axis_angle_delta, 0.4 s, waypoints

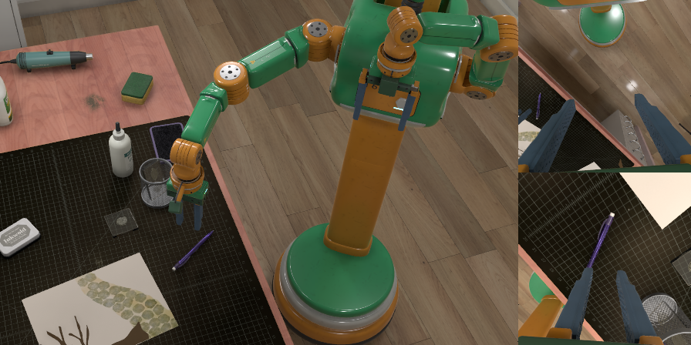R 432 -356 89, 0 1 -100, -4 -100 -1, 32. L 279 -7 393, 0 0 -100, 0 100 0, 80. Camera 1323 -13 1371, -64 -14 -76, -28 96 6

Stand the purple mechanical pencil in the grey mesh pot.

right position: 5.3 0.0 -4.3; rotation: -0.11 -0.60 -0.79 25.0
left position: 0.0 0.0 0.0; rotation: -0.80 -0.60 -0.03 0.1
